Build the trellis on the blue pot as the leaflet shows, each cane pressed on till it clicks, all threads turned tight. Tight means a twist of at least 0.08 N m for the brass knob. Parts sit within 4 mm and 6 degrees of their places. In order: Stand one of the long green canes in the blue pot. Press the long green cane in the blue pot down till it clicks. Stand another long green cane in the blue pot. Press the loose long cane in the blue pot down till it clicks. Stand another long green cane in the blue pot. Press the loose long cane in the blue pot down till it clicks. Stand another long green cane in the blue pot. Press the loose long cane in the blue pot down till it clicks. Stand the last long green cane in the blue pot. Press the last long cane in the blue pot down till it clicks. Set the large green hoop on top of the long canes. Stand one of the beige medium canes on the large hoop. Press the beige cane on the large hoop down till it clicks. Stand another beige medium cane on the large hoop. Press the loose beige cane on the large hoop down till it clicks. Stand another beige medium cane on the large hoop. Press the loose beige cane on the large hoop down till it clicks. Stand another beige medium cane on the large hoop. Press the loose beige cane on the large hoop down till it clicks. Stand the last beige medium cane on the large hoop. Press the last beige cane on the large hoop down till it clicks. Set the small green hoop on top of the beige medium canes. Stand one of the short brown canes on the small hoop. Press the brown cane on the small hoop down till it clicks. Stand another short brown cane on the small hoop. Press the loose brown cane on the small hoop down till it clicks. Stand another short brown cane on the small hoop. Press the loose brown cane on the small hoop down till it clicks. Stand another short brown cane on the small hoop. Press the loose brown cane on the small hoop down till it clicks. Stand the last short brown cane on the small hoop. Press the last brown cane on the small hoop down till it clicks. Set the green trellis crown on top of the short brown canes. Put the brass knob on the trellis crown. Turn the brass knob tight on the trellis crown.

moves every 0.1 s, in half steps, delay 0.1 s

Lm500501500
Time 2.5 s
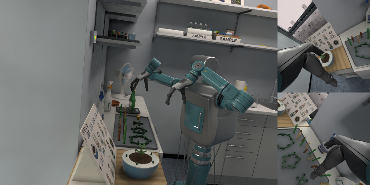C512 R511582655500600500411500455096t515488623i521606624m504606625e529563734 L560574557500600500589500545096t515512623i521394624m504394625e635557527

R505500514 Lt500494501i500506501m500506500
R514500532 Lt500489501i500511501m500512500
R520500555 Lt500488501i500512501m500512500
R528500572 Lt500487500i500512500m500512500
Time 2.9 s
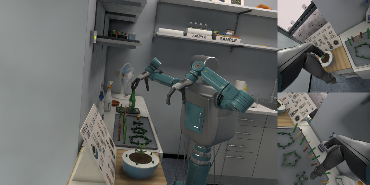C512 R512582660500600500411500455096t515488623i521606624m504606625e530563737 L560574556500600500589500545086t515504624i521403626m504402625e635557527

R530500578 Lt500488500i500511500m500512500
R530500578 Lt500488500i500511500m500512500
R526500565 Lt500487500i500511500m500512500
R519500550 Lt500489500i500511500m500512500
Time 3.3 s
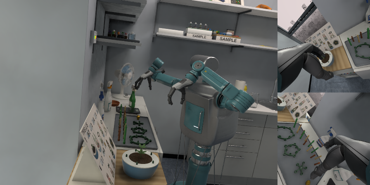C512 R519582677499600500411499455096t515488623i521606624m504606625e541566755 L560574557500600500589500545053t515487625i521419626m504419625e635557527

R512500531 Lt500490500i500512500m500512500
Lt500491500i500513500m500512500
Lt500491500i500506500m500505500
Lt500497500i500505500m500505500
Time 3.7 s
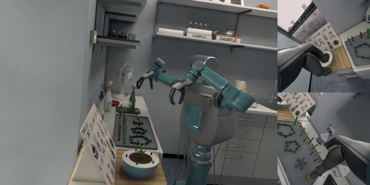C512 R521582681500600500411500455096t515488623i521606624m504606625e544566758 L560574556500600500589500545028t515476625i521433626m504433625e635557527

Lt500496500
Lt500494498i500507498m500503499
R500494500 L500502500t500498500i500501500m500501500
R501484502e495500494 Lt500499500i500499500e506492498
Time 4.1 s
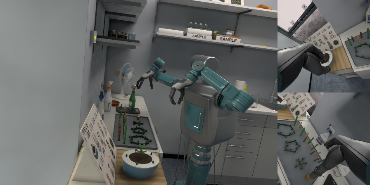C512 R521582681500600500411500455096t515488623i521606624m504606625e543566758 L560574557500600500589500545019t515470624i521438625m504436625e635557527

R501472502e493496490 Le510486500
R501468502e495488489 L500500500e513480501
R502466499e497482490 Le514478502
R499466498e497482490 Le513478501
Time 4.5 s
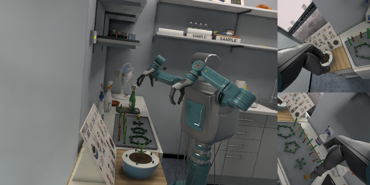C512 R521575681500600500411500455096t515488623i521606624m504606625e542564756 L560574557500600500589500545021t515471624i521435625m504435625e637553527

R499470498e497484490 L500502500e511480502
R500476500 Le508486501
R498482501e495498489 L500498500e506488501
R497490500e491510487 Le504494502
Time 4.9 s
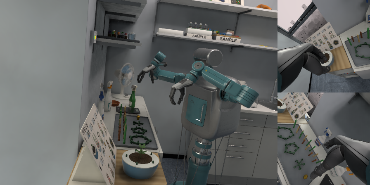C512 R521570681500600500411500455096t515488623i521606624m504606625e542561754 L560575557500600500589500545021t515471624i521435625m504435625e639550528

hold
L500502500
L500500500
hold
hold
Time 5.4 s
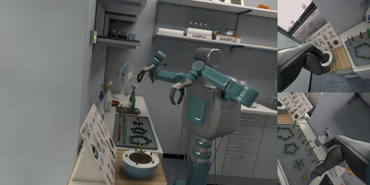C512 R521569681500600500411500455096t515488623i521606624m504606625e541562752 L560575557500600500589500545021t515471624i521435625m504435625e639550528

B500500498
B501499491
B501498478
B502497463
B503496451
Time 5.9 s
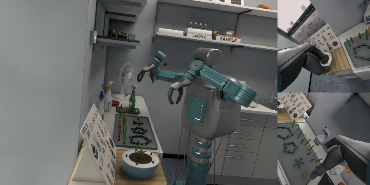C512 R521569687500600500409500459096t515488623i521606624m504606625e546562760 L554575561500600500591500541021t515471624i521435625m504435625e630550529

B503495441
B503494434
B504493430
B504493428
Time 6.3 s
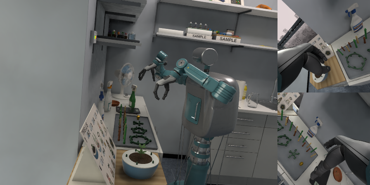C512 R526569712500600500403500477096t515488623i521606624m504606625e565562779 L535574581500600500597500523021t515471624i521435625m504435625e601550536

B504494429
B504495433
B503495441
B502495450
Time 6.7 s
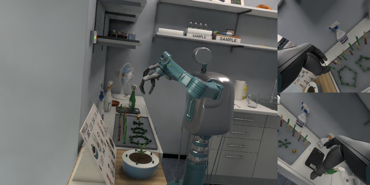C512 R535569735500600500400500496096t515488623i521606624m504606625e583562792 L519574605500600500600500504021t515471624i521435625m504435625e579550546

B502497462
B502498475
B501499489
hold
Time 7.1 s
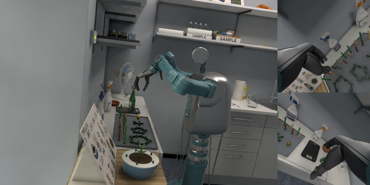C512 R543569750500600500400500509096t515488623i521606624m504606625e598562800 L511574623500600500600500491021t515471624i521435625m504435625e563550557

hold
hold
hold
hold
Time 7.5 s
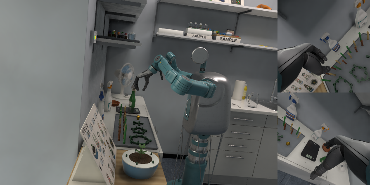C512 R543569749500600500400500509096t515488623i521606624m504606625e598562800 L511574623500600500600500491021t515471624i521435625m504435625e563550557

hold
L493518480500498500500
L484538457500494500500
L476554436501490502500
L473564426500486503500
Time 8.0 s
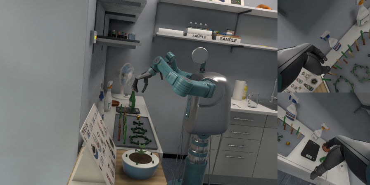C512 R543569749500600500400500509096t515488623i521606624m504606625e598562800 L509580617500600500600500494021t515471624i521435625m504435625e567554552

L472570421500484503500
L469570421500482503500
L469570421500480503500
L471570420500480503500
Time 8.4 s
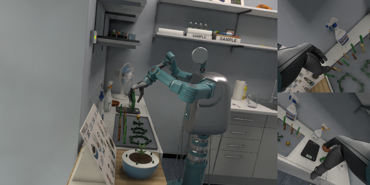C512 R543569749500600500400500509096t515488623i521606624m504606625e598562800 L503592603498600500600502505021t515471624i521435625m504435625e574559547

L472570421500484503500
L473564426500486503500
L476552441498490501500
L484538457498494501500e511504495
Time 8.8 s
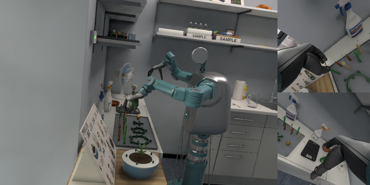C512 R543569749500600500400500509096t515488623i521606624m504606625e598562800 L497607586497600500599503517021t515471624i521435625m504435625e580563544

L492520479e505498496
L497506492
hold
hold
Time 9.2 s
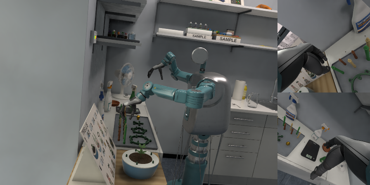C512 R543569749500600500400500509096t515488623i521606624m504606625e598562800 L495612580497600499598503520021t515471624i521435625m504435625e581564543

hold
hold
L498530501500498500500
L498562501
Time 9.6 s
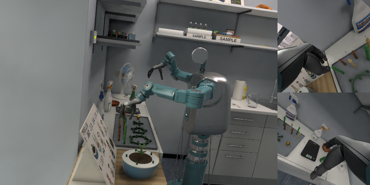C512 R543569749500600500400500509096t515488623i521606624m504606625e598562800 L495612580496600499598504520021t515471624i521435625m504435625e581564543

L500574500
L500566500
L501546502
L502528499
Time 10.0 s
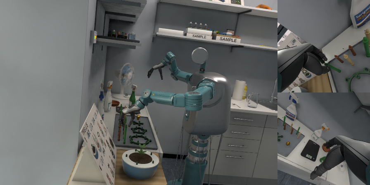C512 R543569749500600500400500509096t515488623i521606624m504606625e598562800 L495627580497600499598503520021t515471624i521435625m504435625e580568544

L502512499
hold
hold
hold
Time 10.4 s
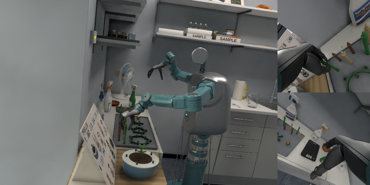C512 R543569749500600500400500509096t515488623i521606624m504606625e598562800 L495629580497600499598504520021t515471624i521435625m504435625e580569544

Lt499497501i501503500m500504499
hold
Lt500496500i501503500m500504499
Lt501494499i500503500m500504499
Lt501494500i500503500m500504500
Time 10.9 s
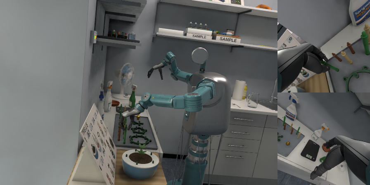C512 R543569749500600500400500509096t515488623i521606624m504606625e598562800 L495629580497600499598504520012t515467625i522439625m504440624e580569544

Lt501495500i499504500m500504500
Lt501496500i499504499m500504499
Lt500495499i499505499m500505498
Lt500492498i500506498m500506497
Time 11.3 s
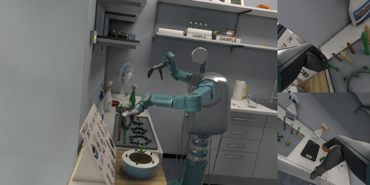C512 R543569749500600500400500509096t515488623i521606624m504606625e598562800 L495629580497600499598504520005t516463625i521443625m504444624e580569544

Lt500491498i500506498m500506497
Lt499491498i500506498m500506497
hold
Lt498493498m501506497
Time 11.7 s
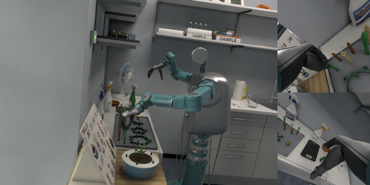C512 R543569749500600500400500509096t515488623i521606624m504606625e598562800 L495629580497600499598504520003t516462625i522445625m503445624e580569544

L500486500
L500460500
L503436483502498499500
L508426457502494499500
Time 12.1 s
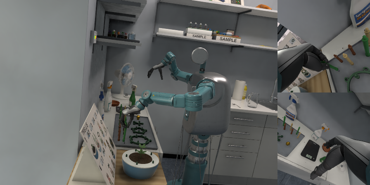C512 R543569750500600500400500509096t515488623i521606624m504606625e598562800 L495622579497600499598503521003t515463626i522445625m504445624e581567543

L514432431500490500500
L519444411500488500500
L521454400502486499500
L522460397502484499500
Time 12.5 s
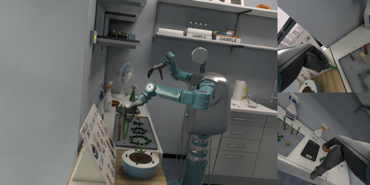C512 R543569749500600500400500509096t515488623i521606624m504606625e598562800 L499609562497600500596503529003t515463626i522445625m504445624e591563538

L520462399500482500500
L520460399500480500500
L520460396500480500500
L522460397502480499500
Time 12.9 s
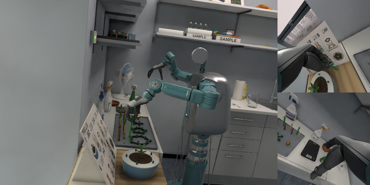C512 R543569749500600500400500509096t515488623i521606624m504606625e598562800 L503601540497600500591503542003t515463626i522445625m504445624e599561536

L522462397502482499500
L522462397500482500500
L520462399500482500500
L522464397500482500500
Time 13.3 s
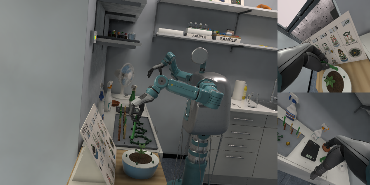C512 R543569749500600500400500509096t515488623i521606624m504606625e598562800 L508593518498600501584501554003t515463626i522445625m504445624e601559536

L522480397500484500500
L522504397500486500500
L517536411500488500500
L511568437500490500500
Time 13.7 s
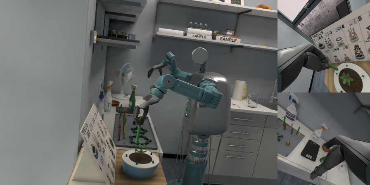C512 R543569749500600500400500509096t515488623i521606624m504606625e598562800 L512593497497600502578501562003t515463626i522445625m504445624e599559536

L507578462
L504568482
L502544493
L502520499
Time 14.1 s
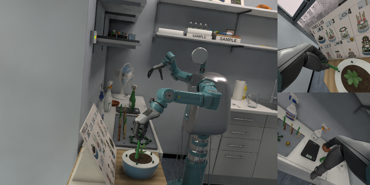C512 R543569749500600500400500509096t515488623i521606624m504606625e598562800 L513607492498600502577501564003t515463626i522445625m504445624e600561536

hold
hold
hold
L498504501499500496500
L497510502498500491500
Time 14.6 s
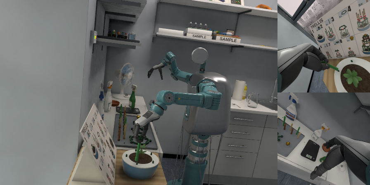C512 R543569749500600500400500509096t515488623i521606624m504606625e598562800 L513608492499600502577500564003t515463626i522445625m504445624e599561536

L497514502
L500516500
L502518499
L500516500
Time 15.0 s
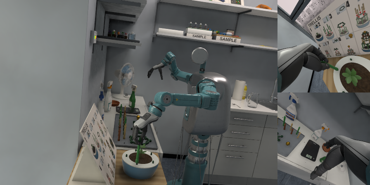C512 R543569749500600500400500509096t515488623i521606624m504606625e598562800 L513611492501600501577498564003t515463626i522445625m504445624e598562536

hold
hold
L500500500
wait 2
Lt499499499i500502499m500503498
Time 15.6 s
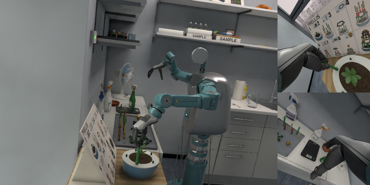C512 R543569749500600500400500509096t515488623i521606624m504606625e598562800 L513612492501600501577498564003t515463626i522445625m504445624e598562536

L500498500t500501500i500501500m500501500
Li500499500m500499500
L500496500t500501500i500498500m500498500
L500496500t500501500i500497500m500497500
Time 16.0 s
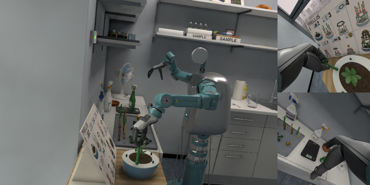C512 R543569749500600500400500509096t515488623i521606624m504606625e598562800 L513612492501600501577498564006t515465626i522444625m504444624e598562536

L500496500t500502500i500496500m500497500
L500496500t500506499i500493500m500493501
L502494499t500504499
L502490499495500504500i499498501m500497501
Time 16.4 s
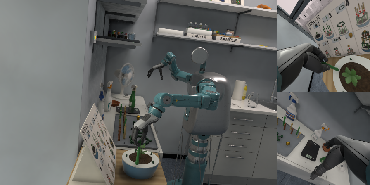C512 R543569749500600500400500509096t515488623i521606624m504606625e598562800 L513611492501600501577498564017t515469625i522438625m504438624e598562536

L502484499493500508500i499500501
L502482499495500506500t500499500
L502484499
hold
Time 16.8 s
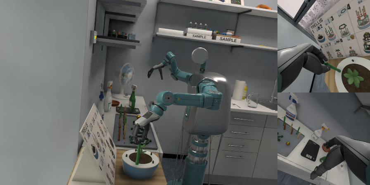C512 R543569749500600500400500509096t515488623i521606624m504606625e598562800 L514608492498600497577504564017t515470625i521438626m504437625e601561536

hold
L500500500
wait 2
Lt500494500i500506500m500504501
hold
Lt500494500i500506500m500505500
